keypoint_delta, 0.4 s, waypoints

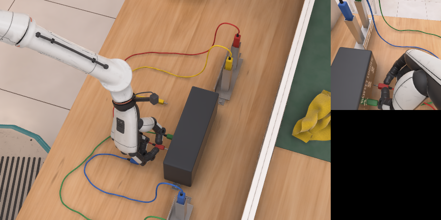R -52 1463 723, 58 81 12, -44 43 -79, 0, tips 24 51 155, 26 79 158, 9 65 88, -15 61 79, -31 60 71. Base. Camera 2305, -2 86 50, 100 2 0

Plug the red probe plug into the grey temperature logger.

R508500498502497503498501496t502511495i502488493m500500499r500500499l500500500 B500500500
